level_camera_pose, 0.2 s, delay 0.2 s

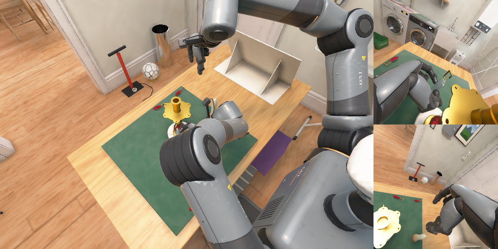R 23 401 501, 0 100 0, -27 0 96, 33, tips 17 13 123, 27 80 125, 6 44 75, -13 40 67. L -57 617 341, -78 52 35, 29 -20 94, 5, tips 17 -29 108, 25 -58 109, 6 -44 68, -13 -41 61. Camera 762, -3 84 54, 100 3 0
R506600375500600500473500596033t500500500i500500500m500500500r500500500 L486654335422552535529480594005t500500500i500500500m500500500r500500500

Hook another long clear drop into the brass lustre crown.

L485654337421551534527480594000t502498499i500503499
